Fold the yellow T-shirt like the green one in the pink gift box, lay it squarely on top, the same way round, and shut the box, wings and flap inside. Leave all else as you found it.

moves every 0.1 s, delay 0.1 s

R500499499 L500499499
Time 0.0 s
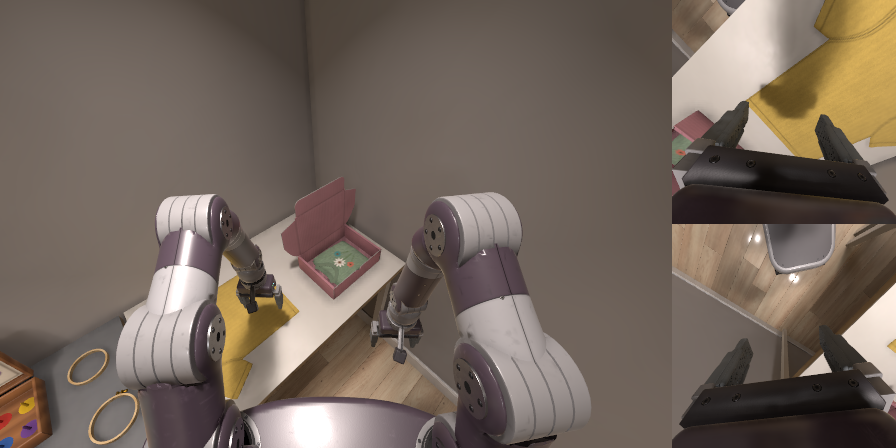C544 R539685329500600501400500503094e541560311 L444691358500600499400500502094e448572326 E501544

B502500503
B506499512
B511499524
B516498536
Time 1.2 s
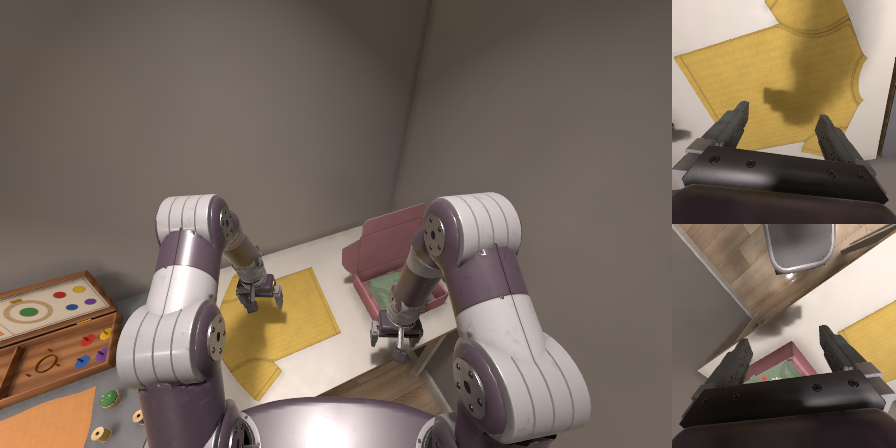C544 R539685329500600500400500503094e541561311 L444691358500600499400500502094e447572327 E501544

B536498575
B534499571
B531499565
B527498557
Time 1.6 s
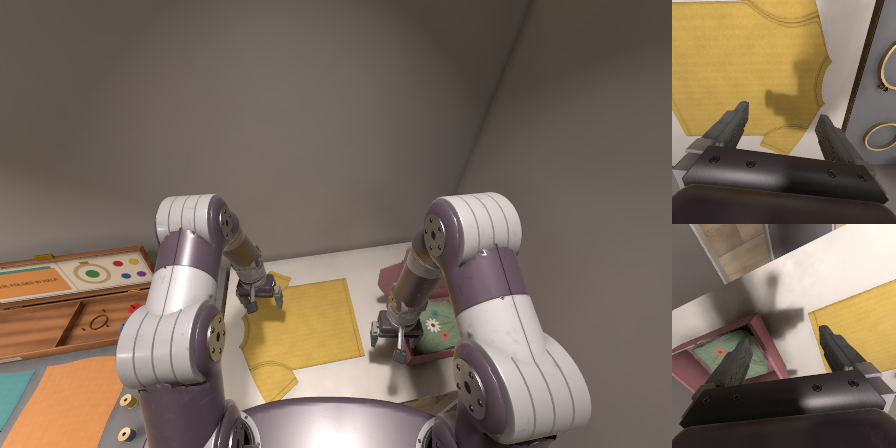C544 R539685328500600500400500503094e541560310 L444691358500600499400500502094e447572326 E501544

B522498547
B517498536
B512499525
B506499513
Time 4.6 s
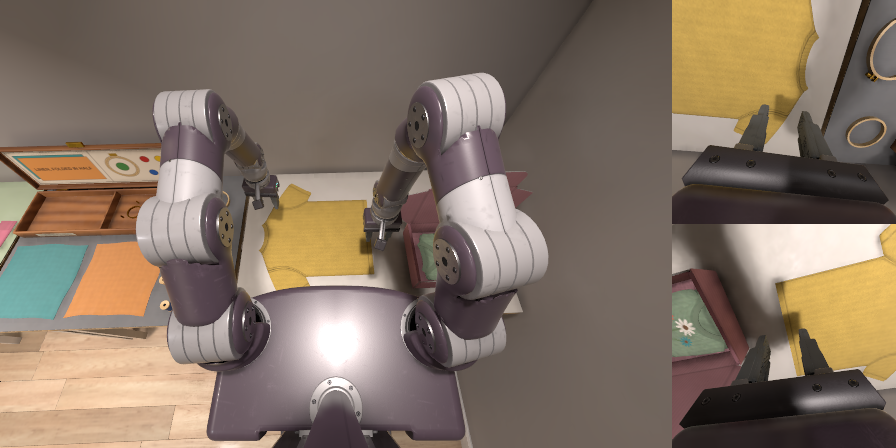C562 R529684341500600500400500501042e533561320 L446690374500600500400500508042e450577335 E500562

R484512538 L516512536502507499500
R487514542 L516514536502508500500
R490516546 L515515535503509500500
R493518548501499500500 L515516532503509499500
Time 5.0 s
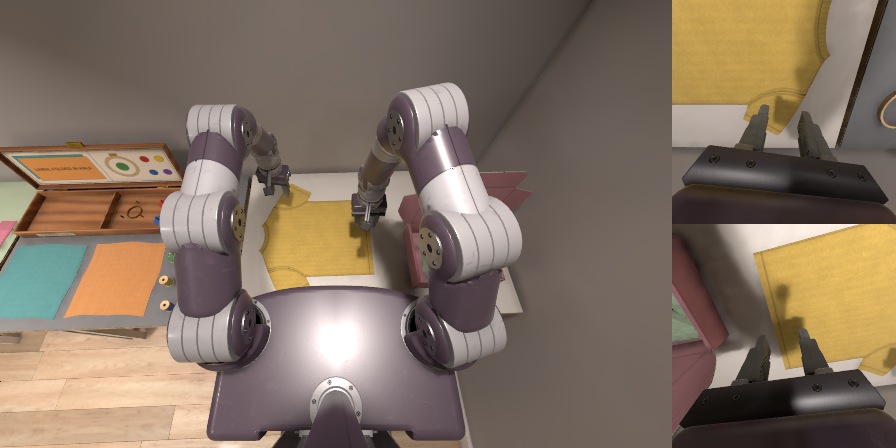C562 R523689358500600499400500500042e530572329 L453696389501600502402500519042e454590342 E500562

R496520547 L513516529503509499500
R498521545 L511517525503509499500
R500522541501499501500 L509517520503508500500
R502522536 L508516516502508500500
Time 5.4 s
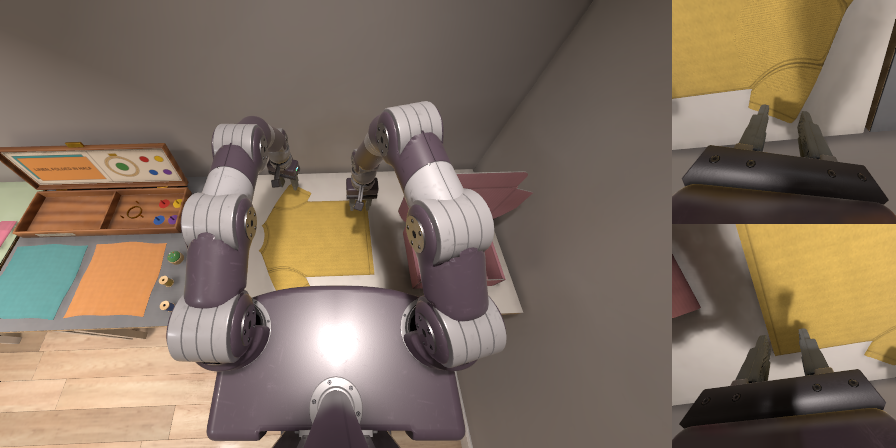C562 R521698378500600499400500499042e530587338 L458703401502600504405501531042e456603345 E500562

R503522530 L506516513502508499500
R503522525 L504515510503508499500
R502521518 L503514506502507500500
R502519511 L502512504502506500500
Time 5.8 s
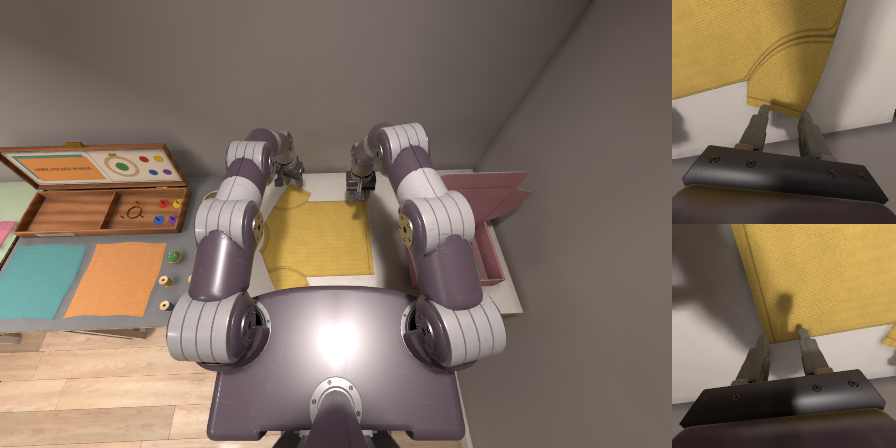C562 R522708390500600499400500498042e531602343 L460710407503600506409500542042e457614346 E500562

R502516506501499500500 L501511501502505500500
R501513503 L500508500502504500500
R500507500 L500505499
hold
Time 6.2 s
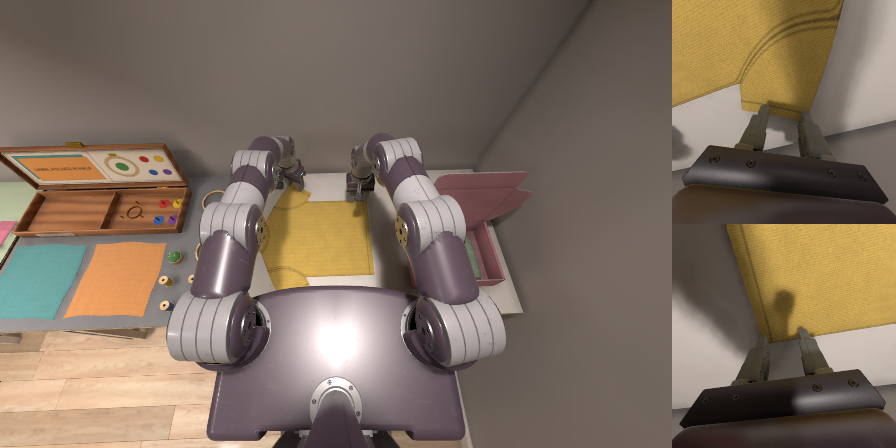C562 R522715393500600499400500498042e532609344 L461715408504600508412500548042e457618346 E500562

R501499499
hold
hold
R500499499
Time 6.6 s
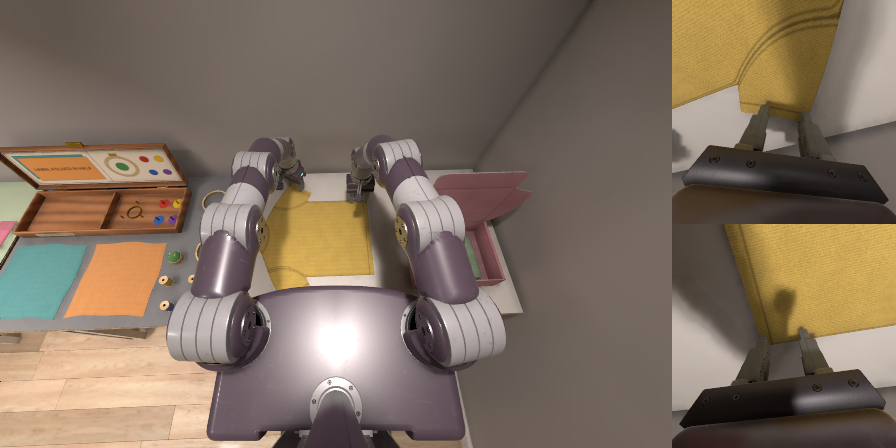C562 R522715393500600500400500498042e532609344 L461715408504600508412500548042e457619346 E500562

L501498498
R500498498 L501497498
hold
L500498498
hold
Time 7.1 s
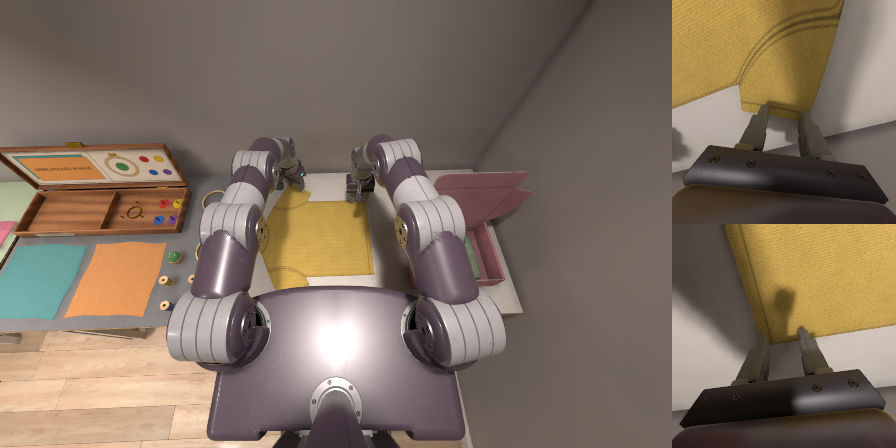C562 R522715392500600500400500498042e532608344 L461715408504600508412500548042e457618346 E500562

hold
R500503499 L500504499
R500507500 L499508499
R500509500 L499509499
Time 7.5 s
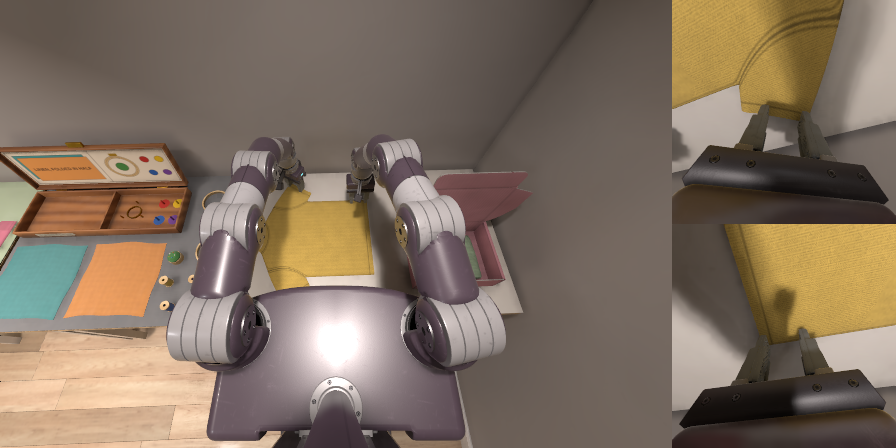C562 R522716393500600500400500498042e532610344 L461716408504600508412500548042e457620346 E500562

R500508500 L499507499
R500506499 L500505498
R500504499 L500503499
L500503498
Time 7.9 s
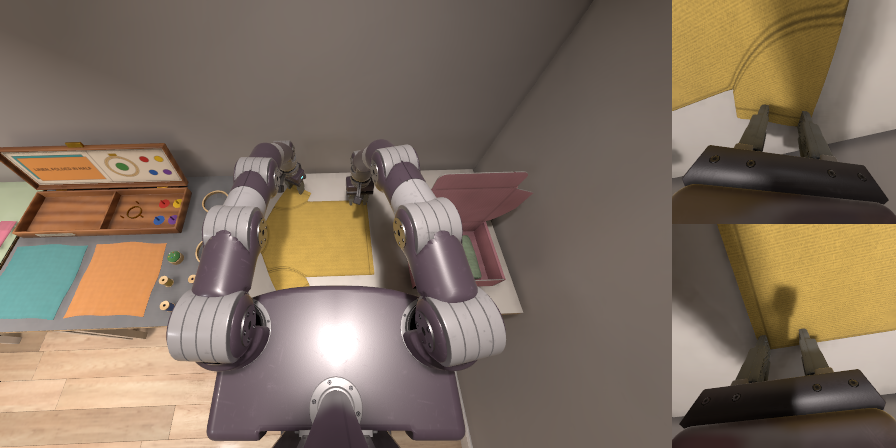C562 R522719393500600500400500498042e531613344 L461719408504600508412500548042e456623346 E500562

R501501499
R501502499
hold
hold
hold
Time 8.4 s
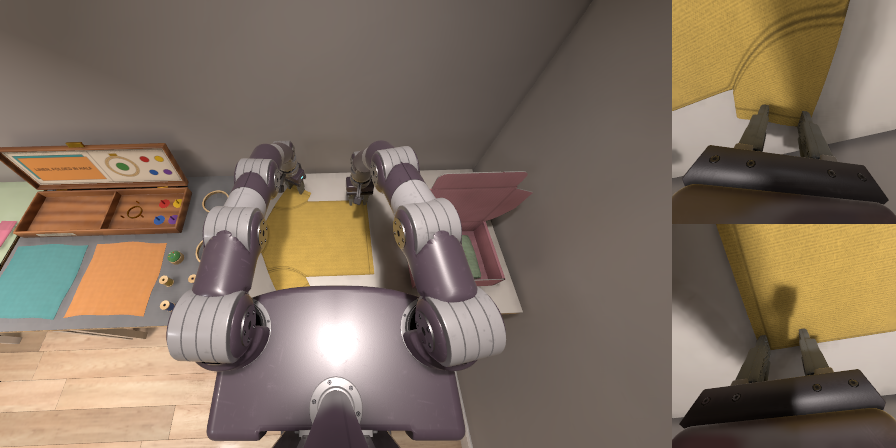C562 R522720394500600500400500498042e532614344 L461719408504600508412500548042e456624346 E500562

R498501499500500500497 L500502498500500500497
R496501499 L500501498
R496501498500500500497 L500501499500500500497
R495500498
R495501498500500500497 L500501499500500500497
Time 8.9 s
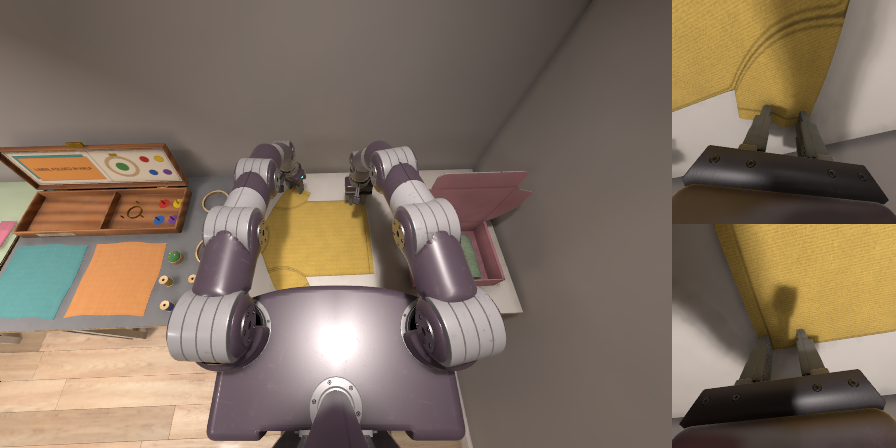C562 R521720393500600500400500498036e530614344 L460719408504600508412500548037e456624346 E500562

R495501499
R497500499500500500497 L500501498500500500497
hold
R500501499500500500497 L500501498500500500497
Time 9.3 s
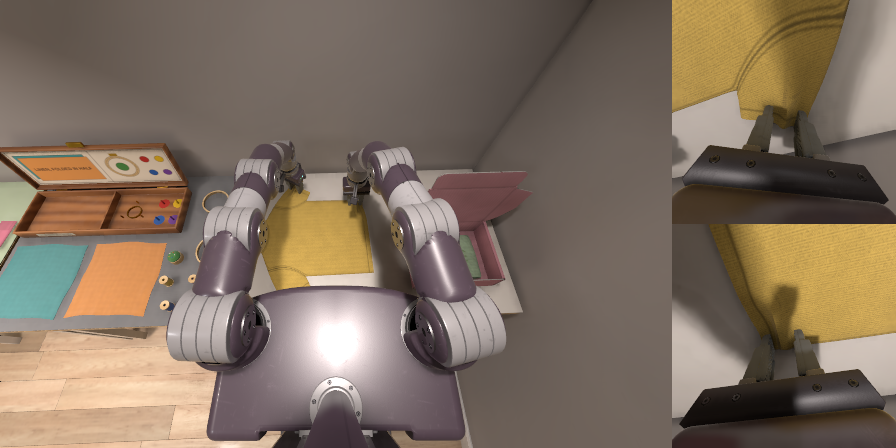C562 R519720393500600500400500498030e530614344 L460719408504600508412500548032e456624346 E500562

hold
R500500499500500500497 L500501499500500500497
hold
R500501499501500500497 L500501499500500500497
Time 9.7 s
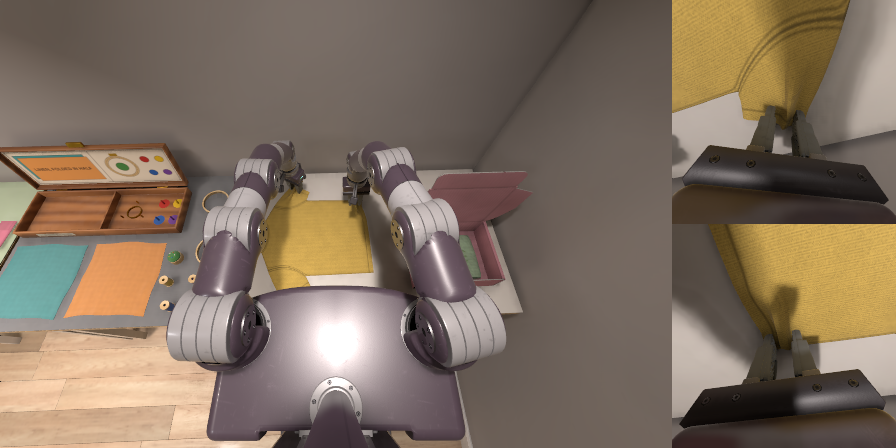C562 R519720393500600500400500498024e530614344 L460719408504600507412500548026e456624346 E500562

hold
R501501499500500500497 L500501498501500500497
hold
R501501499500500500497 L500501498500500500497
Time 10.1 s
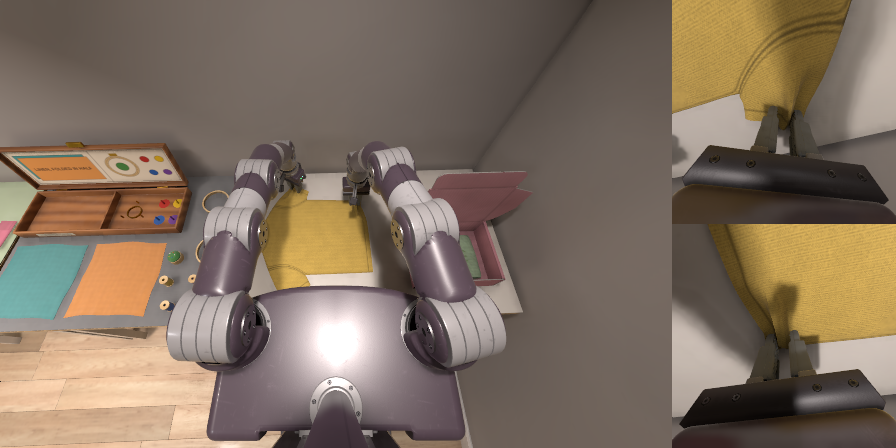C562 R519720393500600500400500498019e530614344 L461719408504600508412500548021e456623346 E500562

hold
R501501498500500500497 L500501498500500500497
hold
R500501499500500500497 L500501499500500500497
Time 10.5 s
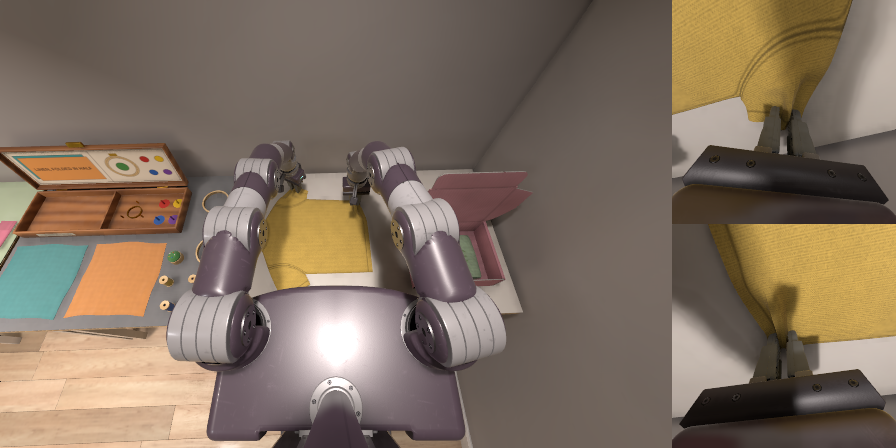C562 R519720393500600500400500498014e530614344 L461719408504600508412500548016e456623346 E500562

hold
R501501498500500500497 L500501498500500500497
hold
R501501499500500500497 L500501499500500500497
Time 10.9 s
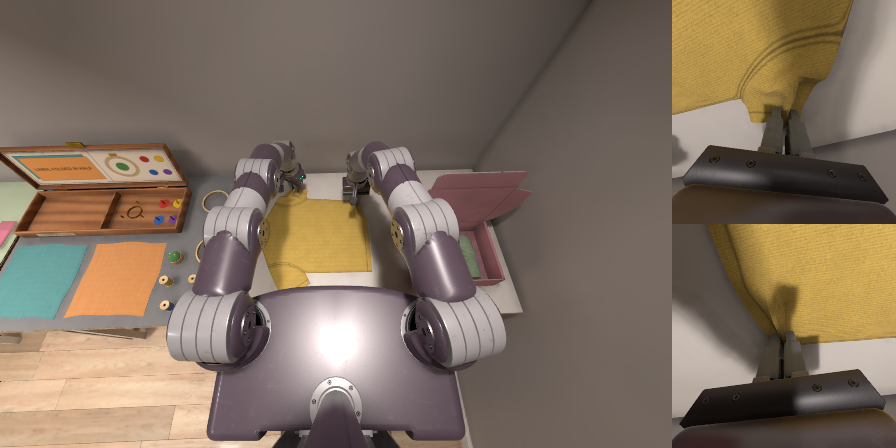C562 R519720393500600500400500498009e530614344 L461719408504600508412500548011e456623346 E500562

hold
L500501498500499500497
hold
L500501499500500500500
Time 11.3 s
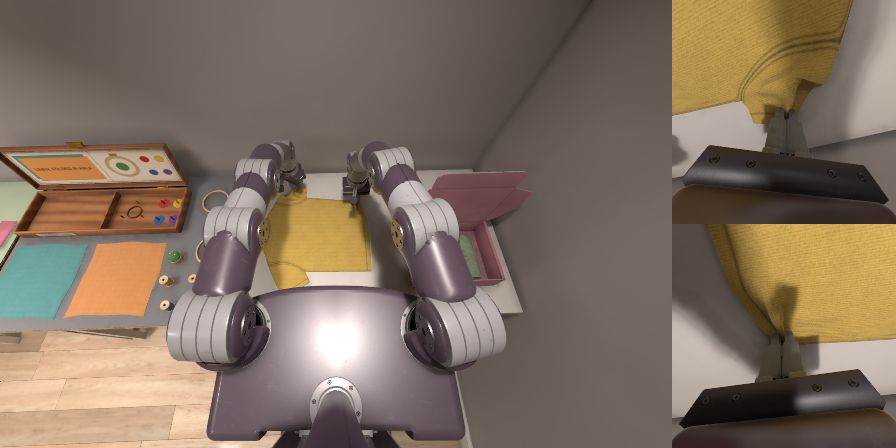C562 R519720393500600500400500498005e530614344 L460719408504600508412500548005e456624346 E500562

hold
R501500498500500500492 L500500498500500500497
R501499498 L500497498501500501500
R501497499501500500500 L500492498
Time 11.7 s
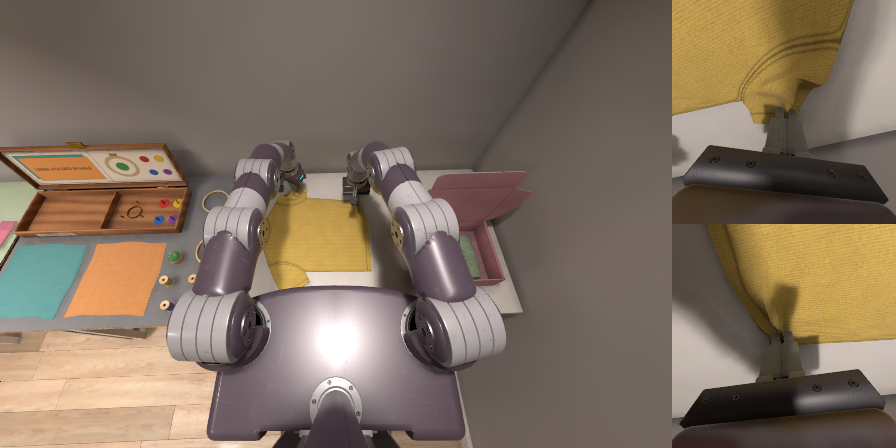C562 R519719393500600500400500498004e530614344 L460719408504600508412500548004e456622346 E500562

R501495498503500500500 L500487498502499501500
R501493498504500501500 L500484497504498501500
R500492497507499502500 L500483495506497501500
R500491497509499502500 L499482495508496501500
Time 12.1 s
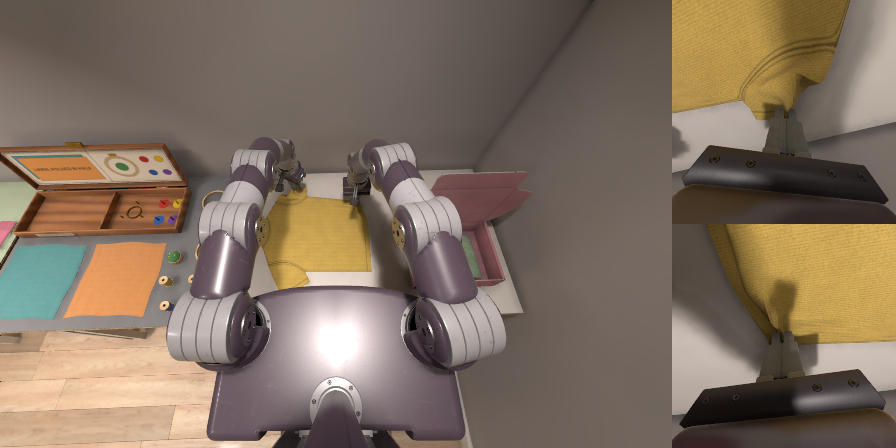C562 R519718393499600505400499498004e530608343 L460714407503599512411497546004e457612346 E500562

R500490496512499503500 L499480493510496500500
R500490496514499503500 L500479491511495500500
R500490494513498503500 L500479489511494499500
R500490494511498502500 L500480488509495499500
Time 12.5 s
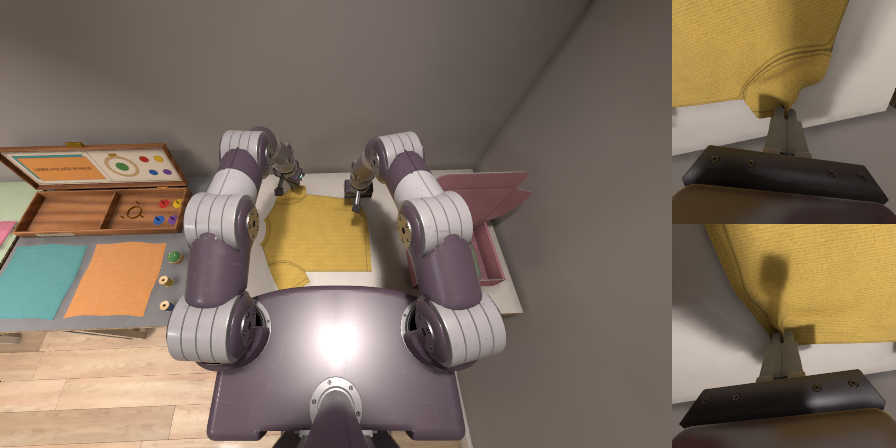C562 R519714391495597523400496496003e530599340 L460706404502596527408490539004e457597342 E500562

R501490494510499502500 L499481486508496498500
R500490493511499502500 L499483485508496498500
R500491492511499502500 L499484484509496498500
R500491491511498502500 L500484482509496498500
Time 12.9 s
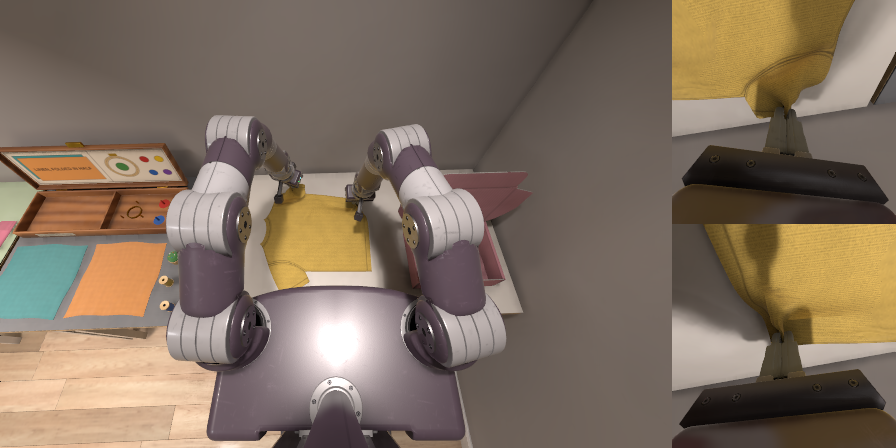C562 R519710389491592538400494493003e530594337 L460699398502592540406489531004e457587338 E500562

R500491492510498503500 L499486481508496498500
R500492492510499503500 L499488480508496498500
R500493492510499502500 L499490480508496497500
R500494491510499502500 L499492480507496497500
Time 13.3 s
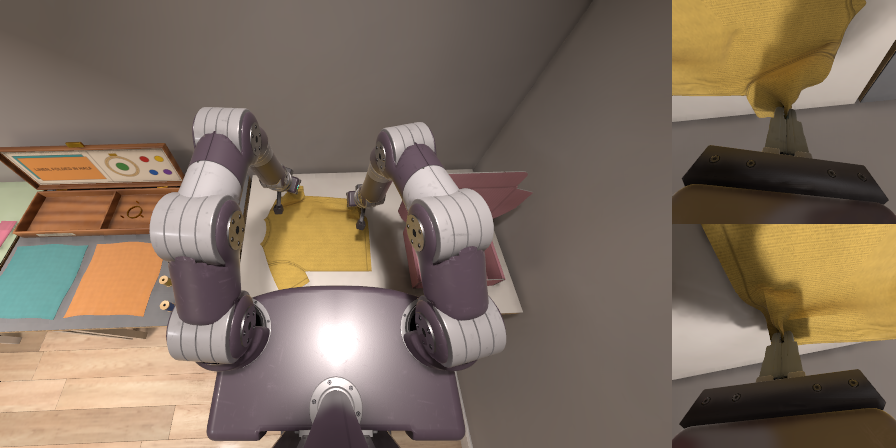C562 R519707386488585551401492490003e531591335 L460693391503586551404489524004e457580333 E500562

R500495491509499502500 L499493481507497498500
R500495492509499502500 L500495482507497498500
R500496493508499501500 L500497483507497498500
R500497493507499501500 L500498485506498498500
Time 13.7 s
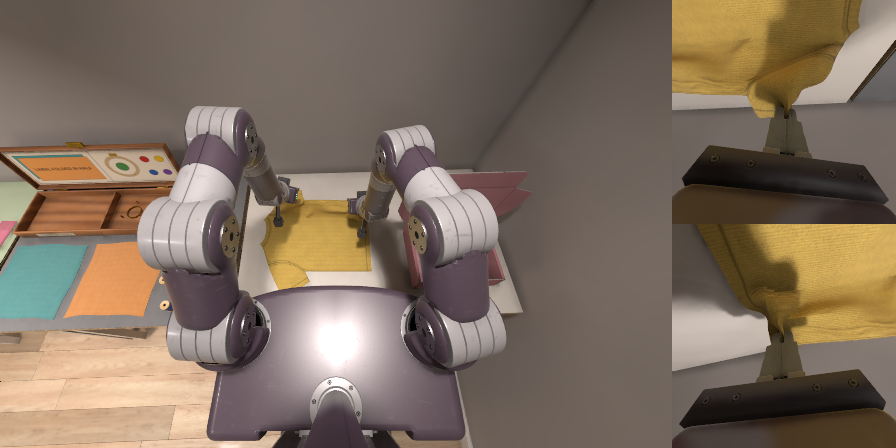C562 R519705383485577562401491487003e530592334 L460691383503580560402490519004e457579330 E500562

R500497494507499502500 L500498487505498498500
R500497495506499502500 L499499488504498498500
R500498496 L500499492
R500498498501500500500
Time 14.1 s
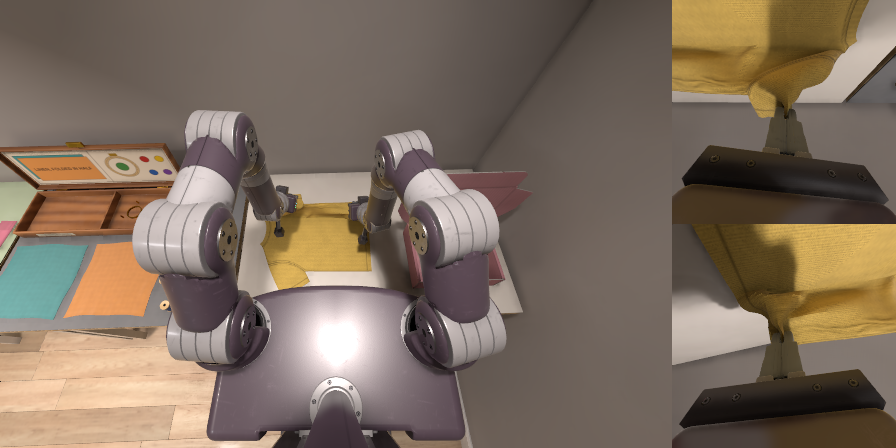C562 R519704381483571568402490485003e531594333 L460691378504576565402492516004e457579329 E500562

hold
hold
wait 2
L500500499
hold
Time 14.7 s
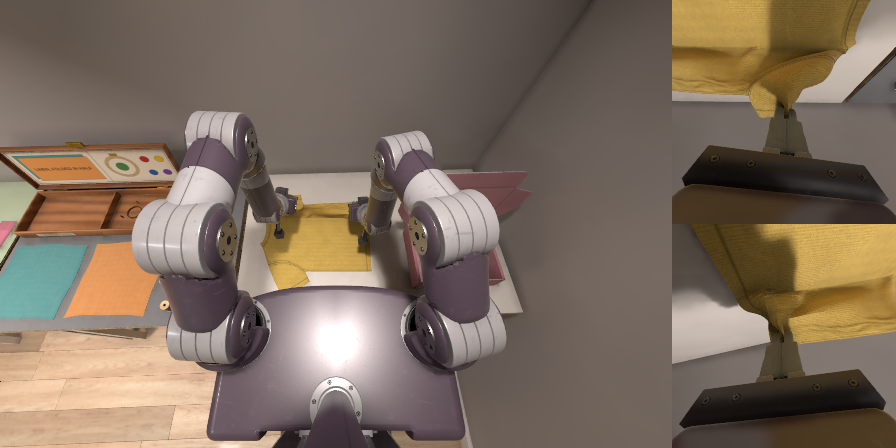C562 R519704381483571568402490485003e530594333 L460691378504576565402492516004e457579329 E500562

L500500500
hold
L500499499
hold
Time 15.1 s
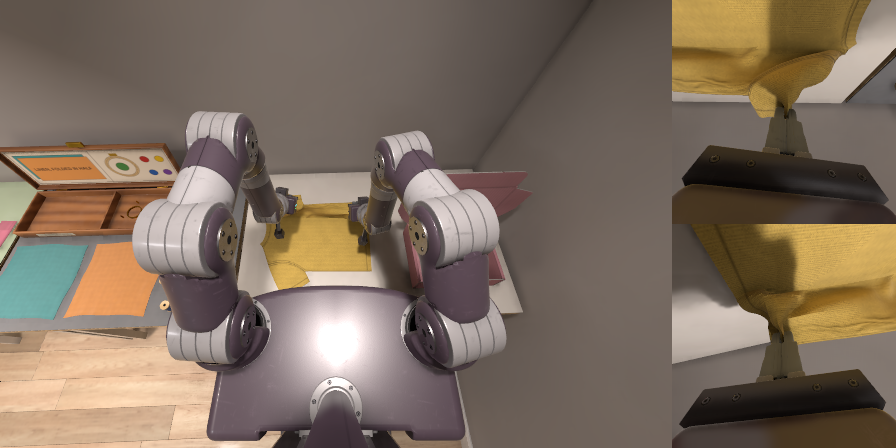C562 R519704381483571568402490485003e530594333 L460691378504576565402492516004e457580329 E500562

hold
R500499497502499500500 L500500493502499499500
R500499495504499500500 L500501487504498498500
R500499493506499501500 L499503483505497498500
R500498493507499501500 L499504481506497497500
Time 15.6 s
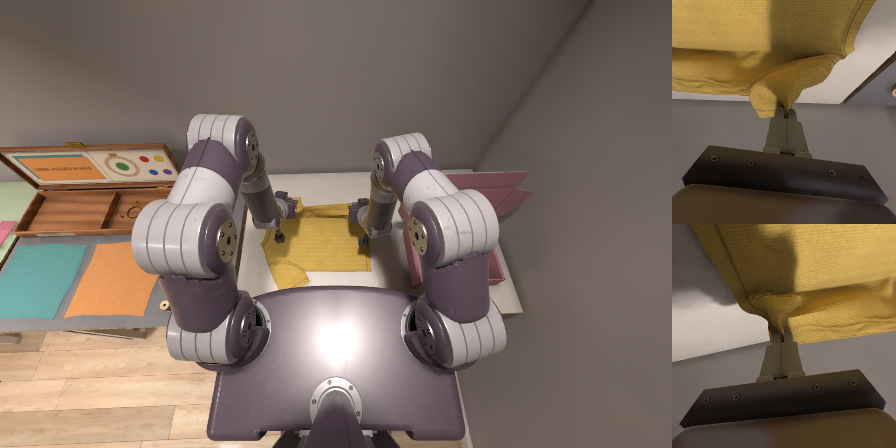C562 R519704379482568571402491484003e530596333 L459692374504573569401493513004e457581329 E500562

R500499493508498501500 L500505480507497496500
R500499493509498501500 L500506480507497496500
R501499492509499501500 L500508480507497496500
R500499492509499502500 L499510481507497496500
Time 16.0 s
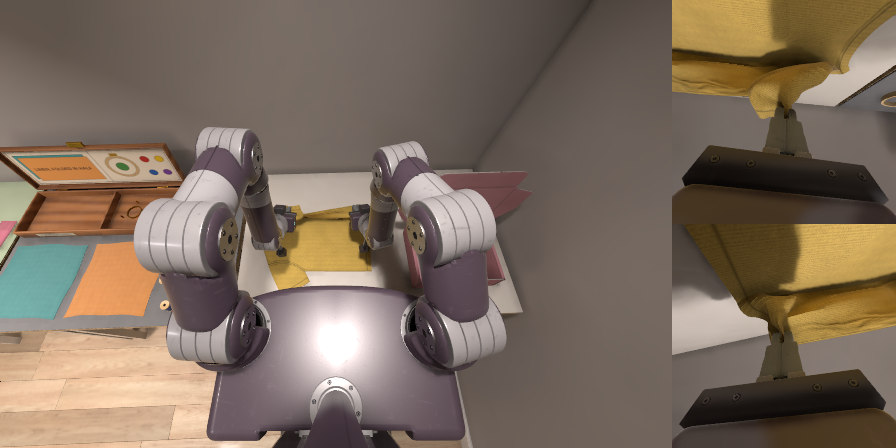C562 R519703377480558579402492481003e530601332 L459695366505565576400498508004e457589329 E500562

R500500492510498502500 L499511481508496495500
R500501492510498501500 L499512483508496495500
R500501493509499501500 L500513484507497496500
R500501493509499501500 L500513486507498496500
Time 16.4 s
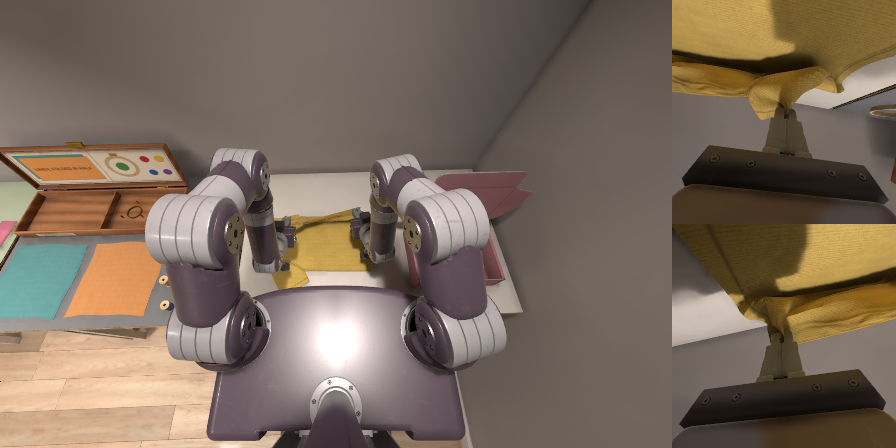C562 R519704374477547585403493478003e530609332 L459700359505556582400505503004e458602329 E500562

R501501494508499501500 L499512488506498495500
R501501495508499501500 L499512489506498496500
R500501495507499501500 L500511492505498497500
R500501495505500501500e498514502 L500509494504498497500e502511498
